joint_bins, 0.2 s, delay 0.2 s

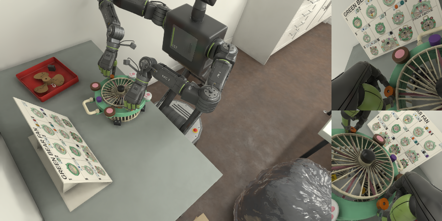R joints 110 59 -111 127 67 -57 55, 442 -175 131, -1 -1 -100, 93 37 -1, 12, tips 16 27 125, 15 63 126, 6 43 74, -10 40 66, -21 39 60. L joints 89 24 -87 107 53 -96 95, 497 47 133, 0 -1 -100, -97 -25 0, 7, tips 15 -33 124, 16 -67 124, 7 -43 73, -10 -40 65, -21 -39 59. Torso joints 359. Base. Camera 921 536 962, -50 -35 -79, -68 72 12

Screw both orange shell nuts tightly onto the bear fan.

129 105 129 133 114 80 213 0 129 131 126 129 124 126 128 128 127 128 128 127 129 128 128 126 148 131 135 136 173 61 0 128 128 128 128 128 128 128 128 127 128 128 127 128 127 127 128 128 128 128
